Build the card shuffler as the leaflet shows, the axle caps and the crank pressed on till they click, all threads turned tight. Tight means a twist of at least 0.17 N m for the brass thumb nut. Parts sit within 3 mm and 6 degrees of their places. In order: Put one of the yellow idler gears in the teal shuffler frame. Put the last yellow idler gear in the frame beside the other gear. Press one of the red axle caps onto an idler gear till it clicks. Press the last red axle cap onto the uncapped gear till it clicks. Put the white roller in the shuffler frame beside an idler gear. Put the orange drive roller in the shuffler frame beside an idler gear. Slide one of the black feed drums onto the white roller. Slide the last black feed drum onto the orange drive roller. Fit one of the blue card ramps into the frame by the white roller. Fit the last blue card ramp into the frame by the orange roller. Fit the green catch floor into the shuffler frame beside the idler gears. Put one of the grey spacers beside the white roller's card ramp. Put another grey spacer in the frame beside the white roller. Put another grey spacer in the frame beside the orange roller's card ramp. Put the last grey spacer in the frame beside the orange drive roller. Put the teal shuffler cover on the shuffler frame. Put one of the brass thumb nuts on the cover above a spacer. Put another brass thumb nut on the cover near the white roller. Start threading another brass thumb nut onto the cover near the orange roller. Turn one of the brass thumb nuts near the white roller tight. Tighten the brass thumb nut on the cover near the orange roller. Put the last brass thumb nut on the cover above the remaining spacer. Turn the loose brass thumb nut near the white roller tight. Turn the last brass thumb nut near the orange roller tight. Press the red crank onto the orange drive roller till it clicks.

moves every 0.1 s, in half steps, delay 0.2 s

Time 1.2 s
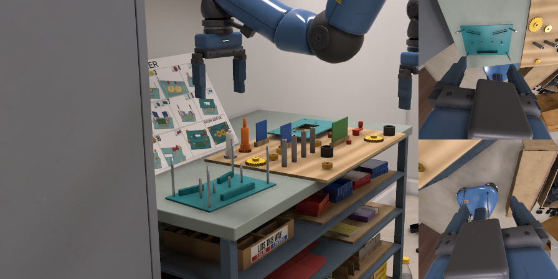C513 R622572614500600500583500556094e667532550 L500555578500600500583500556094e550520521

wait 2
B501500502
B502501503
L500500500 B503502505
B504502506
B505502508
B506503509
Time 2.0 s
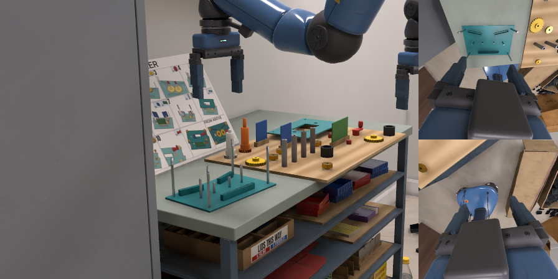C513 R620572615500600500582500557094e665532552 L498555577500600500582500557094e549520520

B507503510
B508503511
B508504512
B508504513
B508504514
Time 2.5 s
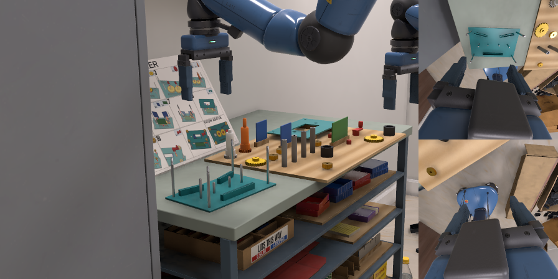C513 R611573617500600500580500560094e659532555 L491555574500600500580500560094e544520519

B509504514
B510505514
B510505515
B509504515
B509504514
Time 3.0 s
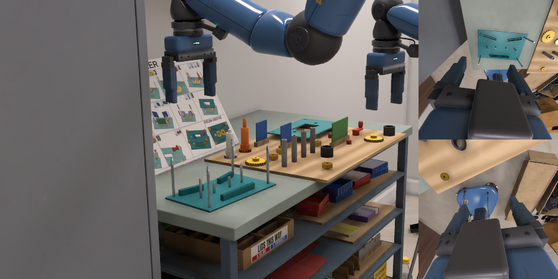C513 R600572618500600500577500564094e651532559 L482555568500600500576500565094e538520517

B509504513
B508504513
B508504513
B508504512
B507503510
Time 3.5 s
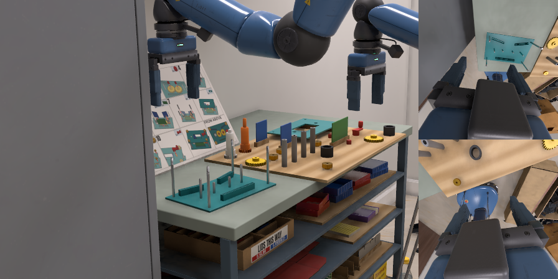C513 R589573618500600500573500568094e643532562 L474555563500600500573500568094e533520514

B506503509
B505503508
B504502507
B503501505
B503501504
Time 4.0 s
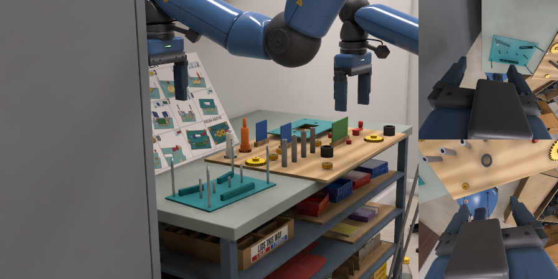C513 R582573618500600500571500571094e638532564 L469555559500600500571500571094e530520512

hold
hold
B500500501
B502501503
B503501504
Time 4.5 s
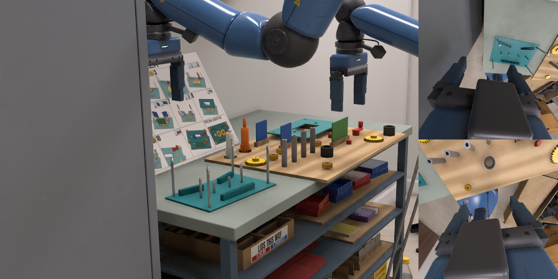C513 R580573619500600500570500571094e637532565 L468555558500600500570500572094e529520512

B503501504
B503502505
B504502506
B504502507
B504502507
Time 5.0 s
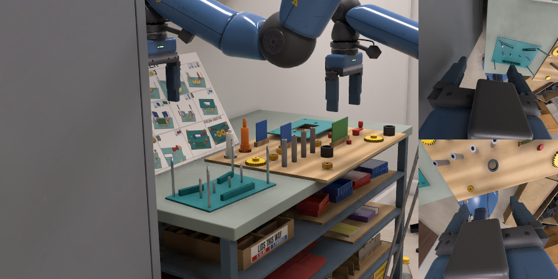C513 R576573618500600500569500573094e634532566 L465555556500600500569500573094e527520511

B504502506
B504502506
B504502505
B503501504
B502500503
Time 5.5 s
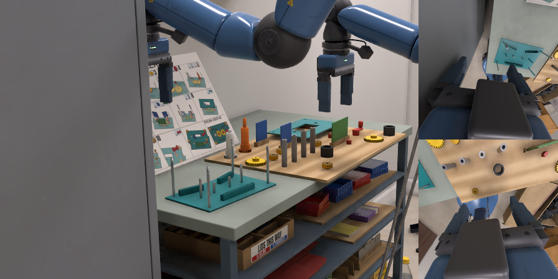C513 R571573618500600500567500574094e630532567 L462555553500600500567500574094e525520510

hold
hold
hold
hold
hold
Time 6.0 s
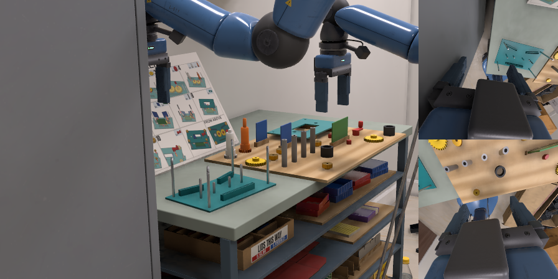C513 R570573618500600500567500575094e630532568 L461555553500600500566500575094e524520510

hold
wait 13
R487508513500502500460 L500500500500500500460
R475518528500502500460 L501504499500500500460
R465524538500504500460 L513522496500500500460
R461526545500506500500 L528542491
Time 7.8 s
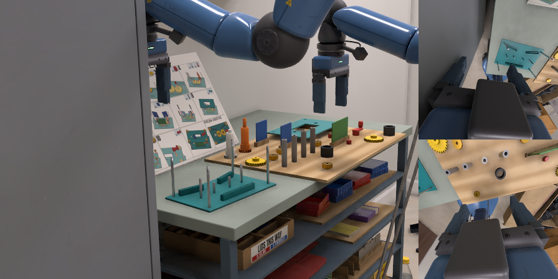C513 R568575621500600500567500574093e627532570 L461555553500600500566500575094e524520509

R465522541500504500460 L557542486500500500460
R473516530500502500468 L583532479500500500463
R487508516501502501500 L595522467
L590516455
L578514436
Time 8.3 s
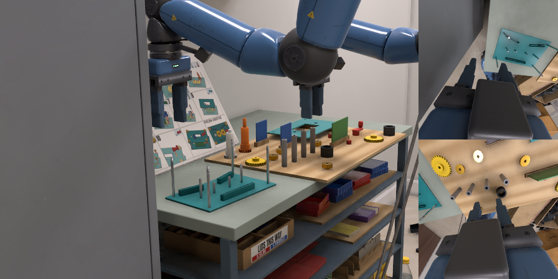C513 R559580631501600500570500572032e618530578 L478565548500600500566500575039e540528501

L559514421
L539516412
L524514411
L517510424
L514508443
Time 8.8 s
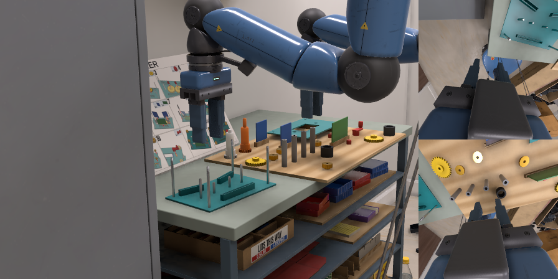C513 R560580630500600500570500571032e619530577 L493569526500600500566500575039e559532486

L507504470
L503500492
L500500500
hold
hold
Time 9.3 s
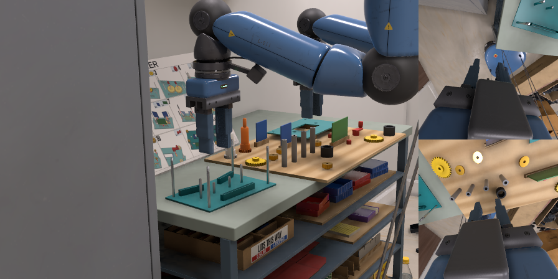C513 R560580631500600500570500571032e619530577 L495570518500600500566500575039e564532483

hold
B502501504
B509504514
B518509526
B524513536
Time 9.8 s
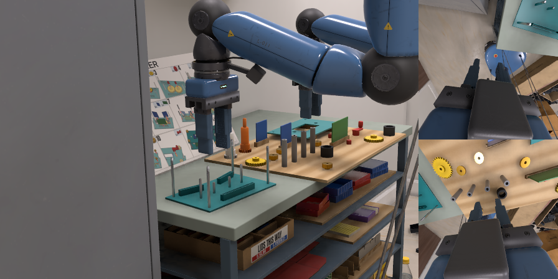C513 R557580630500600500569500573032e616530578 L494569517500600500565500576039e562532483

B526514541
B526513539
B521511531
B512507520
hold
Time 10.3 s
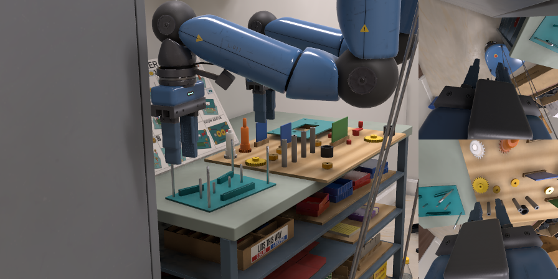C513 R524581624501600500558499581032e592530581 L477570504501600500554500584039e552532479

hold
hold
hold
hold
hold
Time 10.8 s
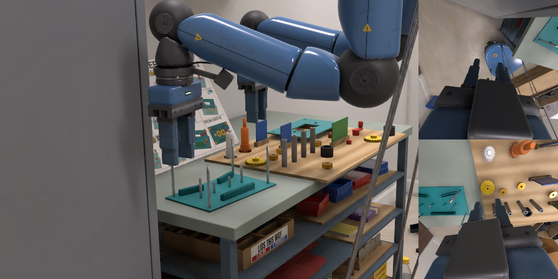C513 R524580623500600500557500582032e590530581 L479569502500600500553500585039e552532478

hold
hold
hold
hold
R501524502
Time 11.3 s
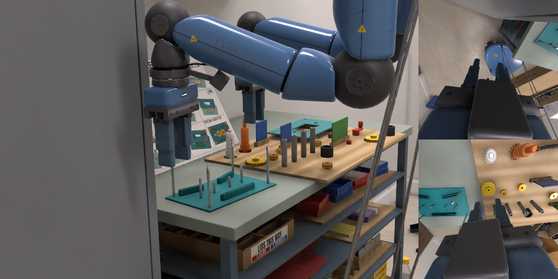C513 R523580623500600500557500582032e590530581 L478570502500600500553500585039e551532478

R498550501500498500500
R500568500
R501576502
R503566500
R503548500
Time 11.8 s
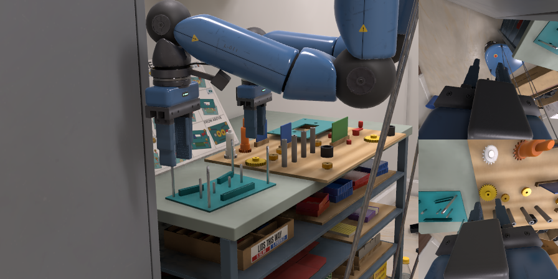C513 R523594624500600500556500583032e590530581 L478570502500600500553500585039e551532478

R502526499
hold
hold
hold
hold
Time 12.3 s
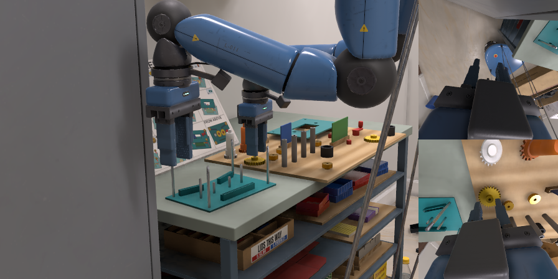C513 R523601623500600500556500583032e590530581 L478570502500600500553500585039e552532478

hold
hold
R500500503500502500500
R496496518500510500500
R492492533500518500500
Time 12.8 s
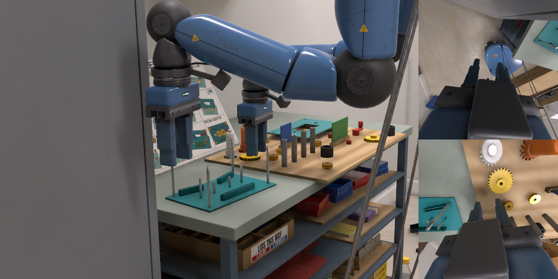C513 R523601624500600500557500582032e590530581 L478570502500600500553500585039e552532478

R492492540500524500500
R489494543500526500500
R489502537500524500500
R494508529500520500500
R497506517
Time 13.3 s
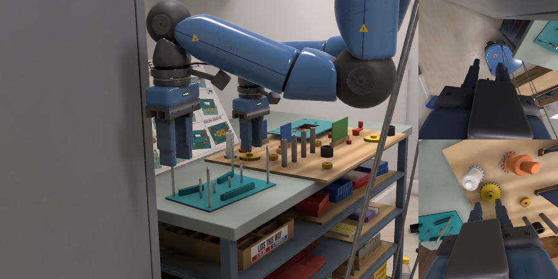C513 R520600634500600500573500569032e584528587 L478570502500600500553500585039e552532478

hold
hold
hold
hold
R500500500500502500500
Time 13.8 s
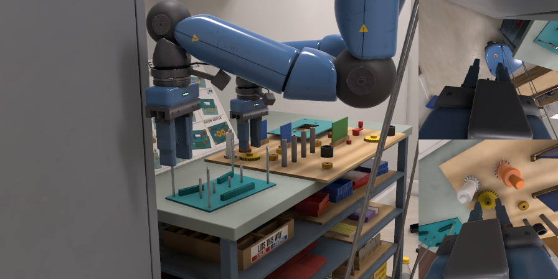C513 R520601636500600500576500565032e583527589 L478570502500600500553500585039e552532478

R500510500
R499526498
R499526498
R500512500
R500502500
hold
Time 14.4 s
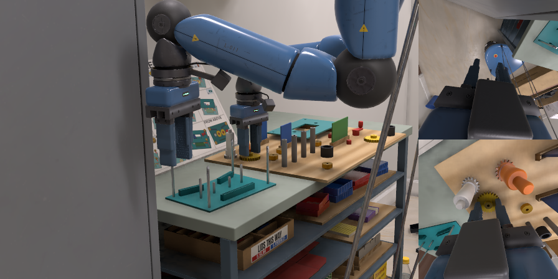C513 R520605636500600500576500565032e582527589 L478570502500600500553500585039e552532478

hold
R500500500500500500468
hold
hold
hold
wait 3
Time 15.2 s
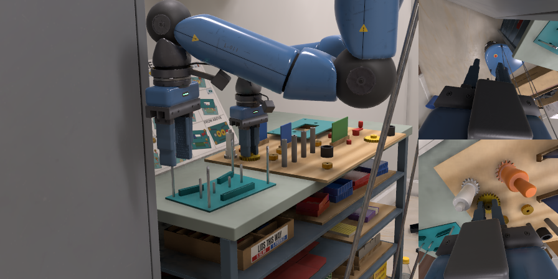C513 R520605636500600500576500565017e582526589 L478570502500600500553500585039e552532478

hold
R502484499
R500460497
R495436489
R489416474500498500500
R484418453
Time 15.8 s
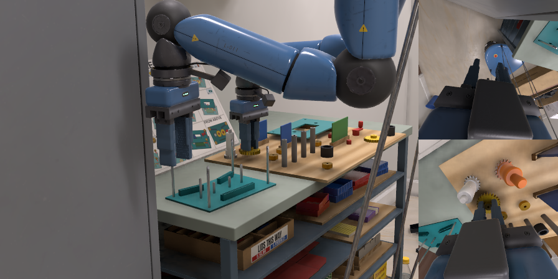C513 R519597635500600500576500565017e583527588 L478570502500600500553500585039e551532478

R473434431500498500500
R465456417500496500500
R463476406499496498500
R460490403497496500500
R460494403498496501500
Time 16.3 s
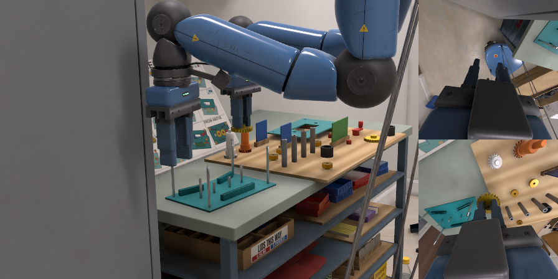C513 R512582616500600501574499567017e584529581 L478570502500600500553500585039e551532478

R460496403498496501500
R462498402498496501500
R462504402500496500500
R462514405500496500500
R464534415
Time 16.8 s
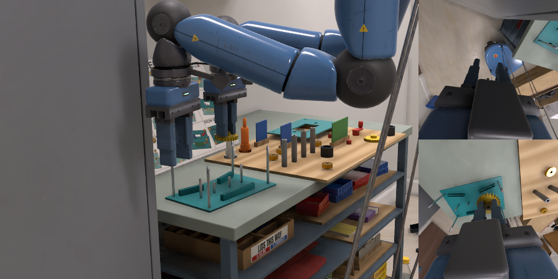C513 R501581589500600501572500570017e580528575 L478570502500600500553500585039e551532478

R471556432498498501500
R481564452498498501500
R491560477
R497544492
hold
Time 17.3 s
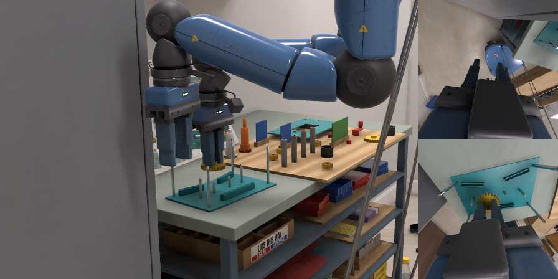C513 R494595572500600501570499571017e574526571 L478570502500600500553500585039e551532478

R500502500
hold
hold
R503504500
R504510499
R502514499
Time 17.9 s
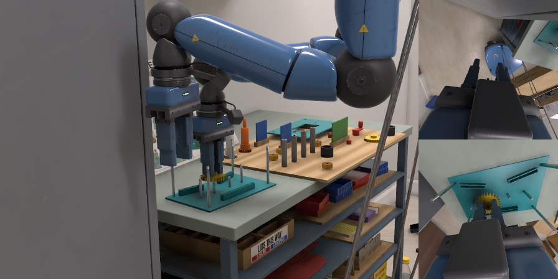C513 R494598572500600500570500571017e574526571 L478570502500600500553500585039e552532478

R500514500
R500518500
R500524500
R500526500
R500522500
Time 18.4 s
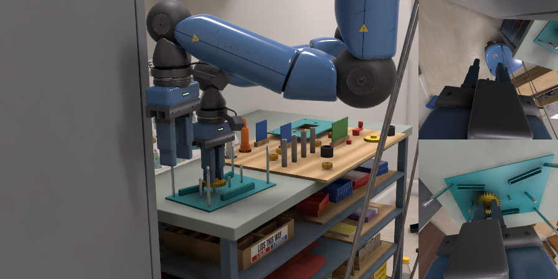C513 R495603572500600500570500571017e572525571 L478570502500600500553500585039e552532478

R502512499
hold
hold
R501502502500500500515
hold
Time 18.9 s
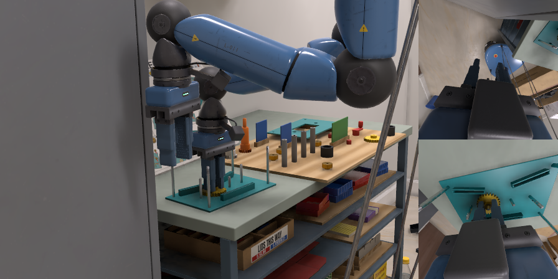C513 R495606572500600500570500571017e572525571 L478570502500600500553500585039e552532478

hold
R500500500
hold
hold
R500486500
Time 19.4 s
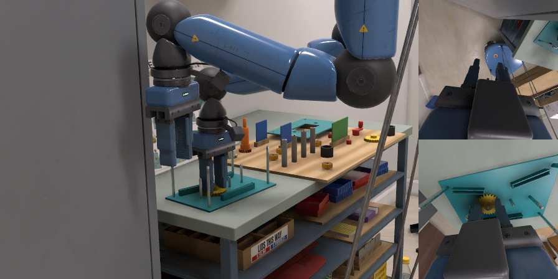C513 R495606572500600500570500571032e572525571 L478570502500600500553500585039e552532478

R500462500
R513442511
R534434527
R554442545
R571460558
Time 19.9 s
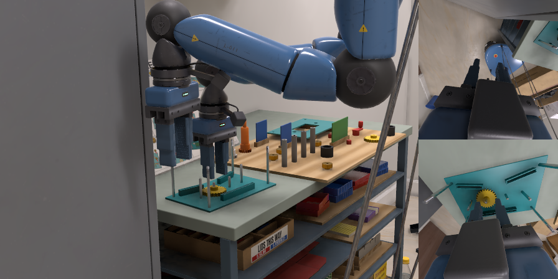C513 R498595575499600500570500571032e578527572 L478570502500600500553500585039e551532478

R578478565
R580490568
R580496568
R582496567
R582496567
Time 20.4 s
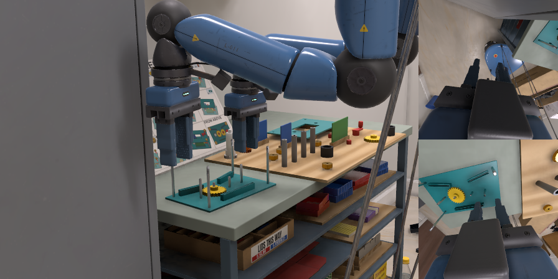C513 R521589594499600500570501571032e597531573 L478570502500600500553500585039e551532478

R580498568
R580498568
R580496568
R580496568
R582496567
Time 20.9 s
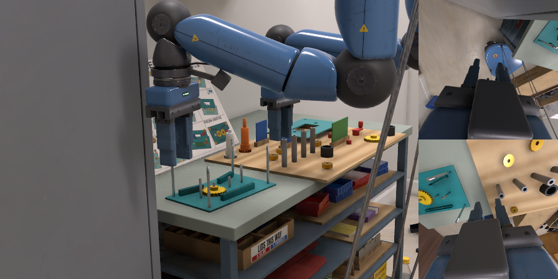C513 R541587611499600500570501571032e609532569 L478570502500600500553500585039e551532478

R582496567
R580496568
R581496570
R581496570
R581496570
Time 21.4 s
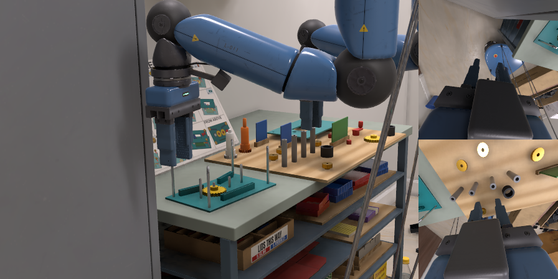C513 R563586629499600500570501571032e611532565 L478570502500600500553500585039e551532478

R580496568
R580498568
R581496570
R583496569
R583496569
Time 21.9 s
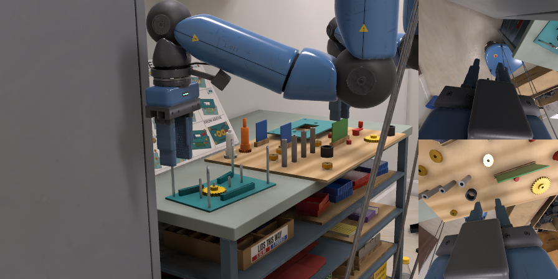C513 R585585648499600500570501571032e606532571 L478570502500600500553500585039e552532478

R580504568
R580514568
R573532561
R558556550
R539564534
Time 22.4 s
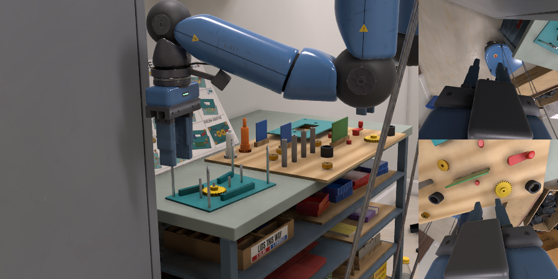C513 R607589666499600500570501571032e607531586 L478570502500600500553500585039e552532478

R520558518
R507540507502498499500
R503518500
hold
hold
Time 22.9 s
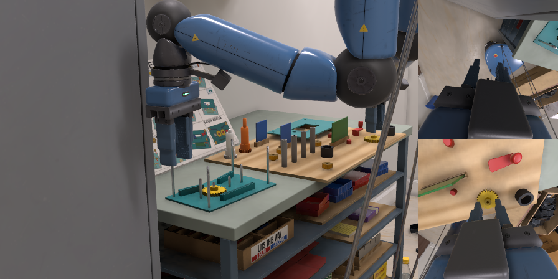C513 R612601671499600500570500572032e608529592 L478570502500600500553500585039e552532478

hold
R497516500
R496530498
R497522500
hold
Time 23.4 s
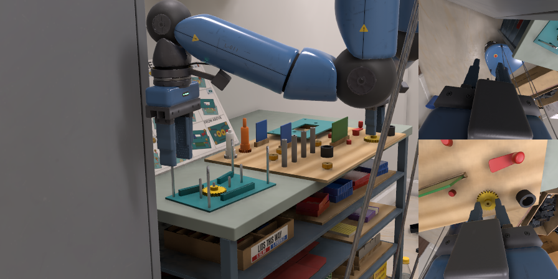C513 R612605670500600500570500572032e608529592 L478570502500600500553500585039e551532478

R500500500
hold
R500500500500500500468
hold
R500498500
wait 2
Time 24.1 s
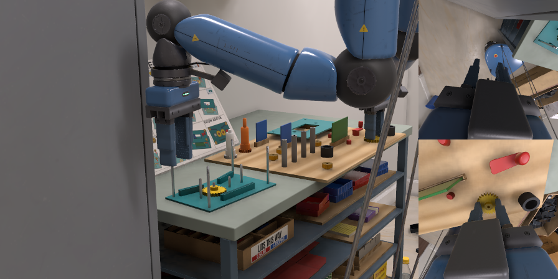C513 R612606670500600500570500572022e608529592 L478570502500600500553500585039e552532478

hold
R500496500
R498474497
R489448491
R469434473
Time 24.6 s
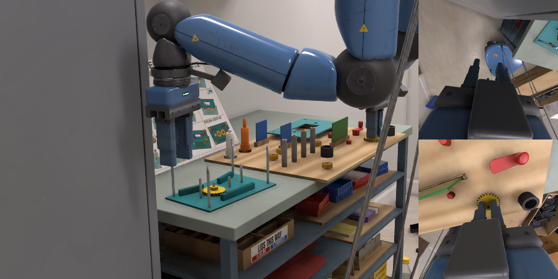C513 R611603670500600500570500572016e608530591 L478570502500600500553500585039e552532478

R449434455
R431450441
R421470434
R416484430
R413492429
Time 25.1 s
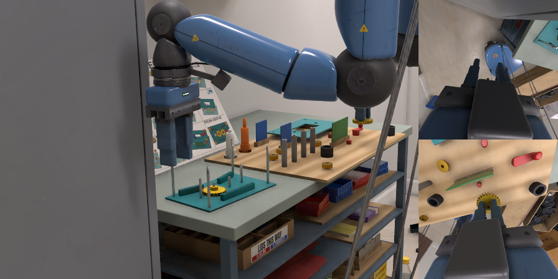C513 R596588658500600501570499572016e606532578 L478570502500600500553500585039e551532478

R415494428
R416494430
R416494430
R415494428
R413494429
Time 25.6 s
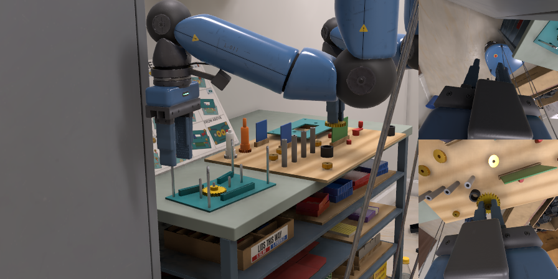C513 R573586638500600501570499572016e609532567 L478570502500600500553500585039e551532478

R415494428
R416492430
R416492430
R413494429
R413494429
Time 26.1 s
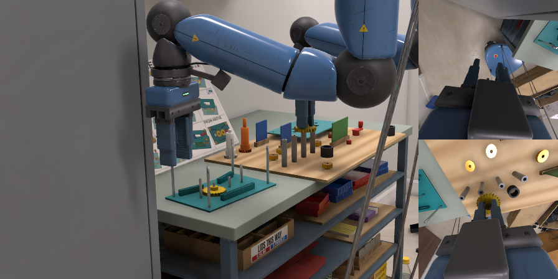C513 R550584619500600501570499572016e610532567 L478570502500600500553500585039e552532478

R413492429
R415494428
R415494428
R413494429
R413502429
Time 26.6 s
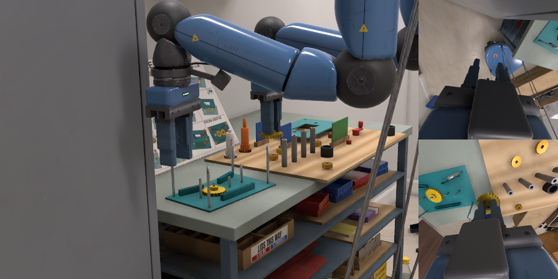C513 R526582600500600501570499572016e601532573 L478570502500600500553500585039e552532478

R417516431
R428540441
R444560452
R466564470
R484556487
